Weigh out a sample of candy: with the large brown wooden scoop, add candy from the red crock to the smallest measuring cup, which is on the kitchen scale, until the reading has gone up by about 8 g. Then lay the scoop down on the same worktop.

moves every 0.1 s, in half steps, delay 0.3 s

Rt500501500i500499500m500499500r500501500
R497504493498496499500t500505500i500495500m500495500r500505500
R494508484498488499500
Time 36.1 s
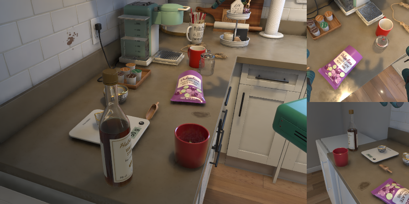C529 R564533486463572558581494558126t518426647i518574647m482574647r482426647e619454390

R490518470496476495500t500504500i500496500m500496500r500504500
R487528454494464491500t500503500i500497500m500497500r500503500
R480534442492456490500t500506502i500490503m500490503r500510503
R475536435492450490500t500501500i500499500m500499500r500501500
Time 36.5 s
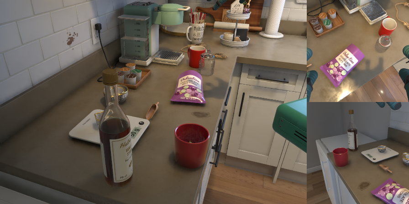C529 R563534484460573555577494563122t518431647i518569647m482569647r482431647e619454390

R474538433492448490500t500507502i500488502m500488502r500512502
R474538433492446490500t500499499i500503498m500503498r500497498
R475540435493446488500t500506501i500491501m500491501r500509501
R475540432494446487500t500496498i500507498m500507498r500493498
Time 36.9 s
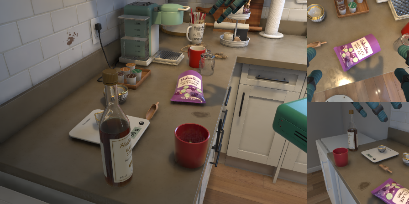C529 R558541471451579536552493585113t518435648i518563648m482563648r482437648e620454390

R475538432496448488500
R473540431496448488500
R472540432497448486500
R472540432500448486500
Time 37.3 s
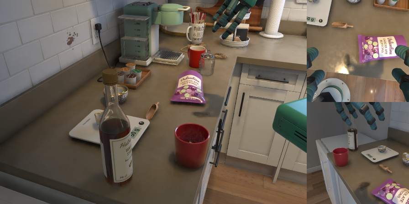C529 R553550455449585513515494599108t518437648i518561648m482561648r482439648e617454393

R472538432501448487500
R473540431501446487500
R473540431503448488500
R472538432505448489500
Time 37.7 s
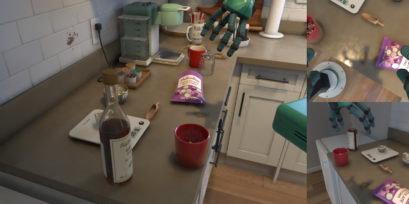C529 R547559440456590494477495597116t518434646i518566647m482566647r482434647e612455397

R471538430505448489500
R471540430506448490500
R471540430508448491500
R471538430508448491500
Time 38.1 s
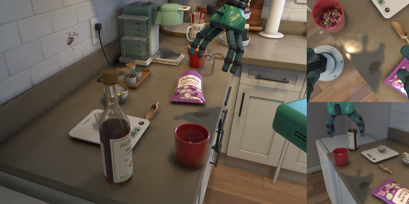C529 R542567425470594482441496580117t518434646i518566647m482566647r482434647e604457399

R472538428510448492500
R472540428510448492500
R474538429512450493500
R473538431510450495500
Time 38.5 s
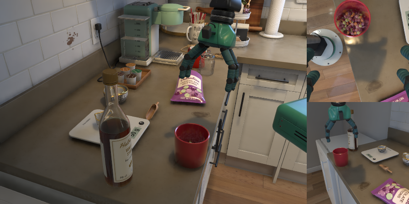C529 R536576410485597479414498552117t518434646i518566647m482566647r482434647e593460398

R477532440509458496500
R483524456507470497500
R490512475503482499500
R496504491500492500500
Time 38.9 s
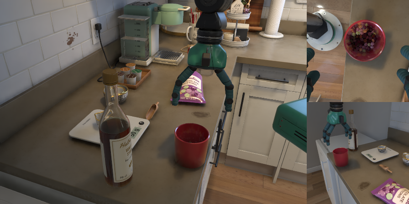C529 R531584395497599484401499517117t518434646i518566647m482566647r482434647e582464393

hold
hold
R498510503
R496522507
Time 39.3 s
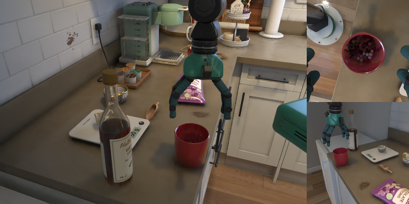C529 R529587390499599486400500505117t518434646i518566647m482566647r482434647e577466390

R490542512500502500500
R488556516
R490560512500502500500
R492554505
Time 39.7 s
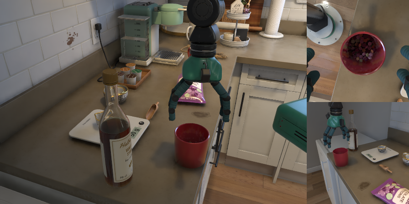C529 R529590391499599486400500505117t518434646i518566647m482566647r482434647e575467390

R497552498
R499550494
R499540494
R500528496
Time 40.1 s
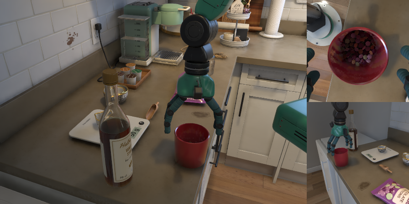C529 R526602393499599486400500507117t518434646i518566647m482566647r482434647e566474393

R502514497
hold
hold
Rt500507500i500495500m500495500r500505500
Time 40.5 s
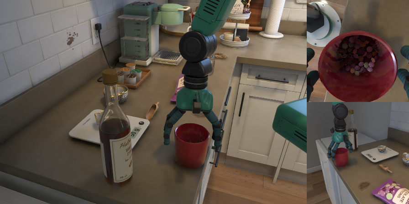C529 R526610392499599486400500507117t518434646i518566647m482566647r482434647e559479394

hold
Ri500495500m500495500r500505500
Ri500495500m500495500r500505500
Ri500495500m500495500r500505500
Rt500501500i500495500m500495500r500505500
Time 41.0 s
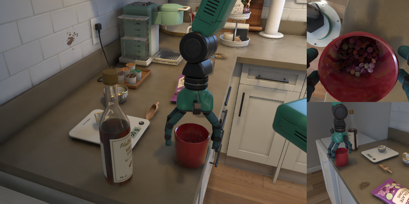C529 R527610392499599486400500506105t518440646i518561647m482561647r482439647e559480394

Rt500503500i500495500m500495500r500505500
Rt500504500i500495500m500495500r500505500
Rt500504500i500495500m500495500r500505500
Rt500504500i500495500m500495500r500505500
Rt500503500i500495500m500495500r500505500
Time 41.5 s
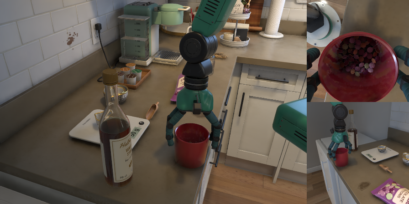C529 R526610392499599486400500507098t518442646i518556647m482556647r482444647e559480394

Rt500504500i500495500m500495500r500505500
Rt500504500i500495500m500495500r500505500
Rt500504500i500501500m500500501r500501500
R500500500t500504500i500501500m500501500
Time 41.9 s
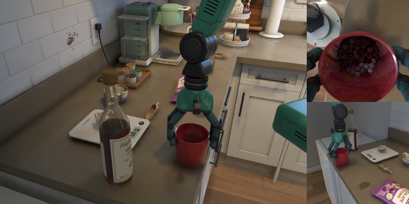C529 R526610392499599486400500507088t518447646i518550647m482550647r482450647e559480394

Rt500504500
Rt500504500
Rt500502500i500494500m500495500r500506500
Rt500509500i500483499m500484499r500517499
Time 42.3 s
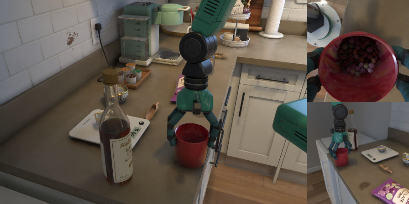C529 R526610392499599486400500506082t518452646i518550646m482550647r482451646e559480394

Rt500516499i500473498m500474498r500527497
Rt500518498i500472497m500473497r500528496
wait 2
Rt500517499
hold
R500498500
R499486502496502500500
R500474504491502499500
R500464507481510497500
R502460511468518494500
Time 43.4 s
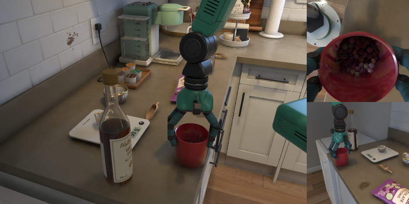C529 R526610392499599486400500506077t519454646i518547646m482547646r482453646e559480394

R501466513461526490500
R500474514458532488500
R500480512456534487500
R501482513458534485500
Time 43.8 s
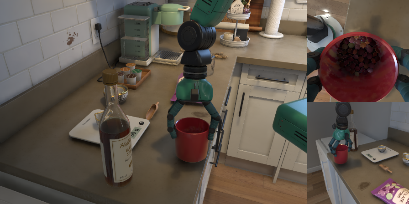C529 R527603393500596472401504514077t519454646i518547646m482547646r482454646e563478399

R501484513459532483500
R502486511459530479500
R501490510460528474500
R502494508460526470500
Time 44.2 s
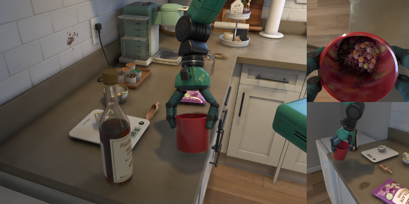C529 R526598395499583445408521533077t519454646i518547646m482547646r482454646e563482411

R500496507462524466500
R500498507462522466500
R501498506460522465500
R503500507461522464500
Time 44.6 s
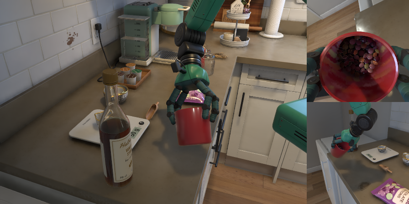C529 R527596396499564423423548541077t519454646i518548646m482548646r482454646e560491423

R503500507463522465500
R501498506465520469500
R501498503471516475500
R502498501480510483500
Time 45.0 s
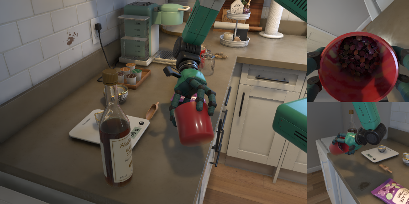C529 R527595397499541409446577535077t519454646i518548646m482548646r482454646e557503432

R502498501491506492500
R500498500497502498500
hold
hold
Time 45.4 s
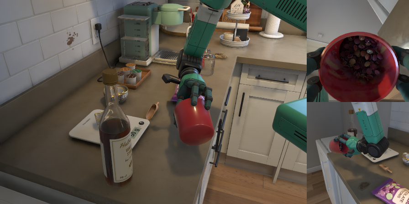C529 R527594398494522403466591523077t519455646i518548647m482548646r482454646e556512438

R502500501500496519500
R502498501501492539500t499520498i500469496m500470496r500530496
R500498500504488562500
R500498500506484577500
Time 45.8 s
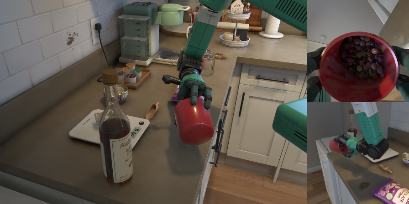C529 R527594398493521403467592522077t519455646i518548647m482548646r482454646e556513438

R500500500506482584500
R500500500506482587500
R500498500506482587500
R500498500506480587500
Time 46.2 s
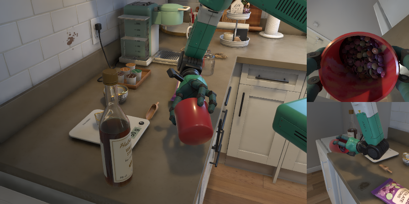C529 R527594398493521402431570520077t519455647i518548647m482548646r482454646e556513438

R502498501506480587500
R500498500506482587500
R500498500506482587500
R501498498506482584500
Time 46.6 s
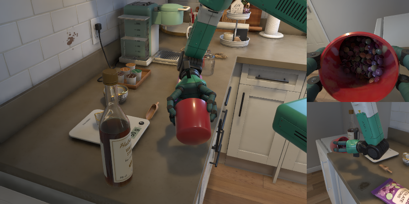C529 R527594398493521402401513510077t519455647i518548647m482548646r482454646e556513438

R500500500505484570500
R502500501504488550500
R502498501502494527500
R500498500499498509500
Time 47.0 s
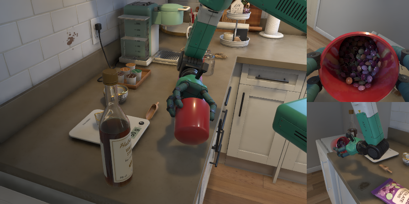C529 R527594398493521402413451496077t519455647i518548647m482548646r482454646e556513438

R500498500
hold
hold
hold
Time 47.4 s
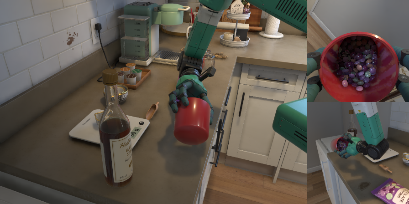C529 R527594398493521402427432491077t519455647i518548647m482548646r482454646e556513438

hold
hold
R500498500503504495500
R501498498510508488500
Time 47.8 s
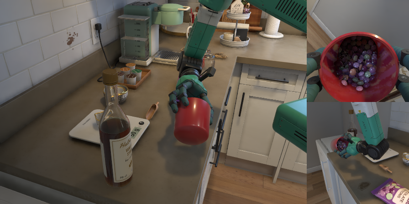C529 R527594398493521402427432491077t519455647i518548647m482548646r482454646e556513438

R502496497521512475500
R502498494529514466500
R500498493532516461500
R500498493532518461500
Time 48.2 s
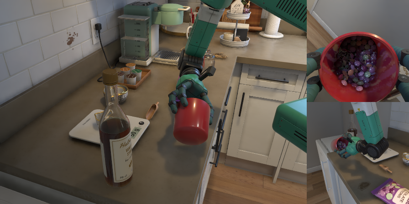C529 R527594398491525404424436490077t519455647i518548647m482548646r482454646e557510438

R499498494534518462500
R500500493536518466500
R500504493537518471500
R501506491537518476500
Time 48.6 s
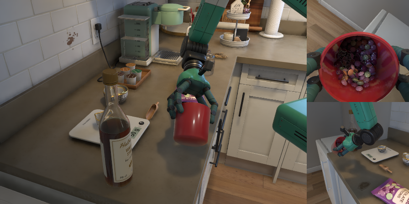C529 R527595396490548413408461489077t519455647i518548647m482548646r482454646e560497430

R499508490538516481500
R498510489540514485500
R499514490540514485500
R500514488540514485500
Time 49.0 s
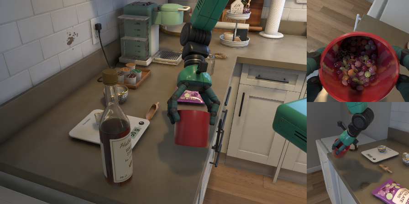C529 R527597396493569428402483493077t519455647i518548647m482548646r482454646e563486419

R499514490535512489500
R499514490532508494500
R499516490529504495500
R498518492527502496500
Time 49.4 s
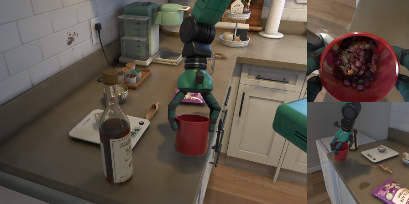C529 R527601394496590456400497503077t519455647i518548647m482548646r482454646e564479407

R500518493523500498500
R500518496519500500500
R499516497512500500500
R499514497
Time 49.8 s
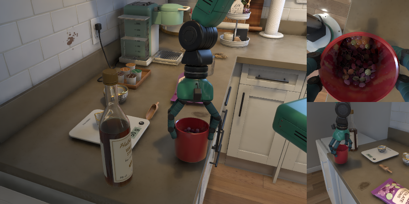C529 R526605392498597477400500507077t519455647i518548647m482548646r482454646e562478398

R500508500
hold
R500498500
hold
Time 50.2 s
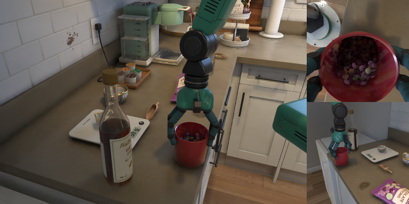C529 R526609392499599486400500507077t519455647i518548647m482548646r482454646e560479394

hold
R500500500t500517498i500474497m500474497r500525497
Rt500507500i500489500m500489500r500511500
Rt500499500i500501500m500501500r500499500
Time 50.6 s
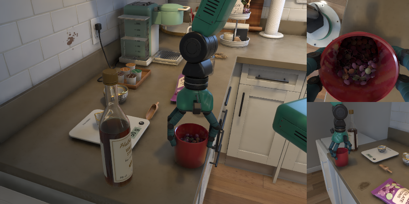C529 R526610392499599486400500507077t519455647i518548647m482548646r482454646e559480394

Rt500497500i500503500m500503500r500497500
Rt500496500i500504500m500504500r500496500
Rt500485500i500514500m500514500r500486500
Rt500481500i500518500m500518500r500481500
Rt500486500i500512500m500512500r500486500
Rt500495500i500504500m500504500r500494500
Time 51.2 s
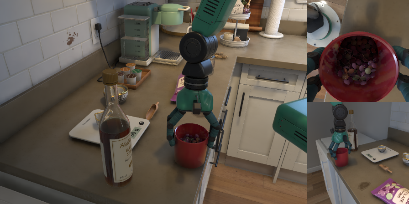C529 R526610392499599486400500507085t519451647i518552647m482552647r482450647e559480394

hold
hold
hold
hold
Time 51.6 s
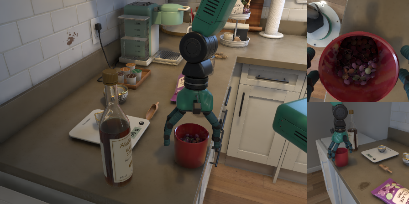C529 R526610392499599486400500507116t519435647i518566647m482566647r482435647e559480394

hold
R501486503
R501470506
R502448508
R502434508
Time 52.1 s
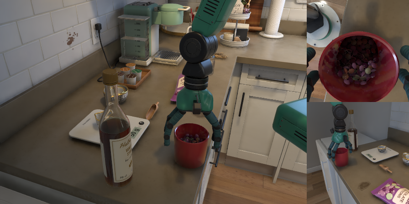C529 R526610392499599486400500507115t519435647i518566647m482566647r482435647e559480394

R500442507
R501460506
R500480504
R499494502
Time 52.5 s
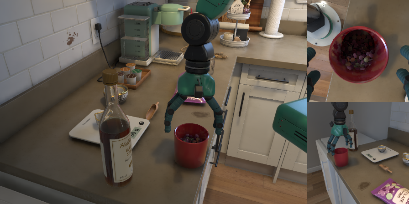C529 R527598393498599486400499507115t519435647i518566647m482566647r482435647e566474394

hold
hold
R497498508500492500500t500512500i500489500m500489500r500511500
R494496517500480500500
R489494529500466500500i500490500m500489500r500511500
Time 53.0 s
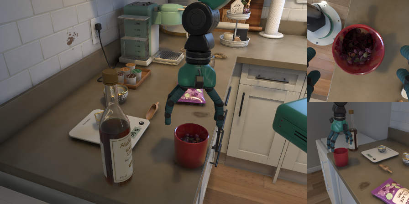C529 R527595394499599486400499507115t519435647i518566647m482566647r482435647e570471393

R485492538499454497500t500505500i500490500m500489500r500511500
R484492544499448497500i500489500m500489500r500511500
R484492547498446499500t500504500i500489500m500489500r500511500
R485492545500446500500t500506500i500489500m500489500r500511500
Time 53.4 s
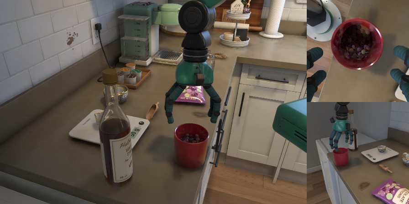C529 R525594397501599485400500493094t519446647i518556647m482555647r482445647e569472395

R484494544500446500500t500508500i500489500m500489500r500512500
R482498543501446498500t500509500i500489500m500488500r500512500
R484500544499446497500t500508500i500488500m500488500r500512500
R484500544499446497500t500510500i500489500m500495500r500505500
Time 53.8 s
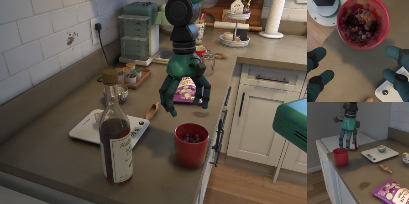C529 R522592407507599486411500455077t519451647i518543647m482543647r482457647e567475400

R484502544500446500500t500512500i500494500m500494500r500506500
R484504544500446500500t500512500i500496500
R484506544501446498500t500503499i500494498m500492498r500508498
R485508542501446498500t500507498i500486496m500485496r500514496
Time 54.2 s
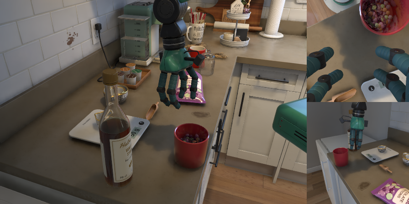C529 R519591417514599490436501423053t519462647i518530647m482530647r482470647e563479403

R485510542501446498500t500502500i500500499m500499500r500499500
R487512544501446498500i500504501m500504501r500496501
R484514544501446498500
R484516544501446498500
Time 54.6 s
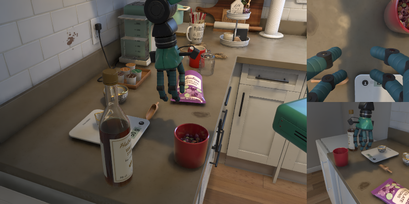C529 R515593426517598496471501404035t519471646i518522646m482522645r482478645e559483407

R485518542501446498500
R485520542500446500500
R485522545502446501500
R485524545503446499500
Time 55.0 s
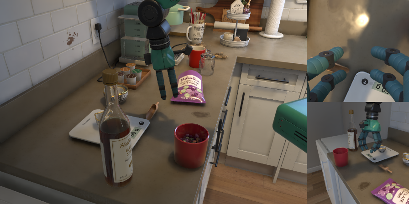C529 R512596436519598503511501401036t519473647i518526646m482526646r482475646e556488410

R485526542503446499500
R485528542503446499500
R485528545502446501500
R487530544500448500500
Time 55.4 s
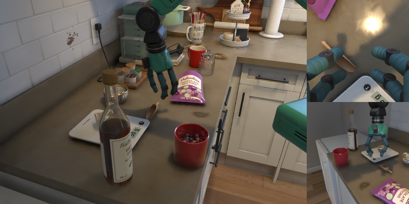C529 R509600446516598511549501413037t519473647i518526646m482526646r482474646e553493413

R488528542503450499500
R490522531503460499500
R493514522502472501500
R498508511500486500500
